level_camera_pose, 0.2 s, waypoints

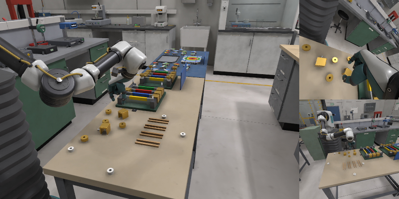R -149 407 857, 1 100 -1, -82 1 58, 28, tips 15 17 124, 15 76 125, 6 43 74, -10 40 66, -21 39 60. Base. Camera 1381, -1 43 90, 100 1 0
R463602464501600499418501558028t500500500i500500500m500500500r500500500l500500500 B500500500

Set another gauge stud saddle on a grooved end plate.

R465614476500600499423501564030t500498500i500502500 B501500500
